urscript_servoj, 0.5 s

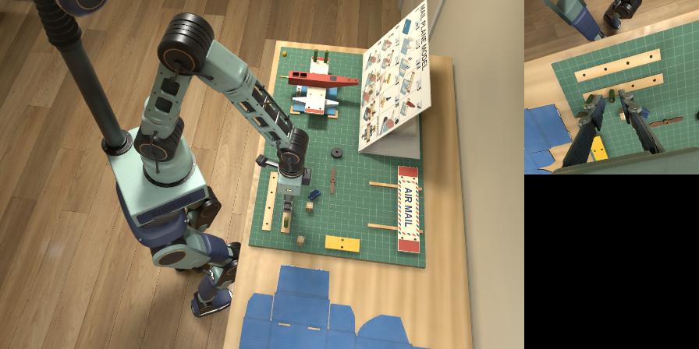R joints 37 14 -3 132 1 34 -6, 295 -222 940, 0 0 -100, 56 83 -1, 32. Torso joints 378. Base. Camera -35 -756 2176, 21 45 -87, 90 -44 -1
servoj([0.6497, 0.2529, -0.0473, 2.3006, 0.0117, 0.5888, -0.1097])
rq_move(196)
set_torso([0.378])
set_base([0.000, 0.000, 0.0000])

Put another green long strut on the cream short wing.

servoj([0.6487, 0.2715, -0.0476, 2.3068, 0.0142, 0.5638, -0.1110])
rq_move(244)
